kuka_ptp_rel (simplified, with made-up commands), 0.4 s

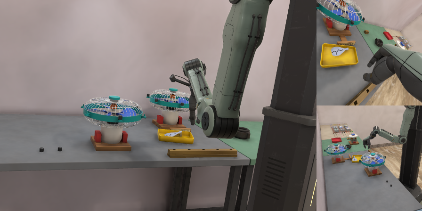R joints 36 3 116 -27 -93 42, 412 -343 133, 1 1 -100, 7 -100 -1, 14, tips 19 33 149, 20 80 150, 8 52 89, -13 48 79. Torso joints 721. Base. Camera -369 885 466, 62 -76 -20, -75 -65 12

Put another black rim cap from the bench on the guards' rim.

PTP_REL {A1 3.58, A2 0.19, A3 -5.50, A4 -5.18, A5 -1.25, A6 12.62}
GRIP(13.4)
